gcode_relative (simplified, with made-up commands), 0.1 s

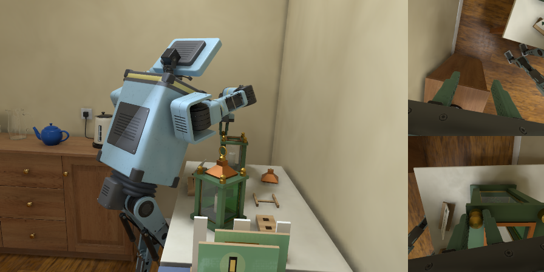R 532 30 218, 0 0 -100, 83 -56 -1, 24. L 469 401 390, 0 0 -100, -70 -72 0, 55. Base. Camera -796 -1133 622, 69 69 -24, 71 -70 5

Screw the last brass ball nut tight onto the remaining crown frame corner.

T1 G91 G1 X0.3 Y0.2 Z-0.1 A0.1 B0.0 C-12.6 S20.2
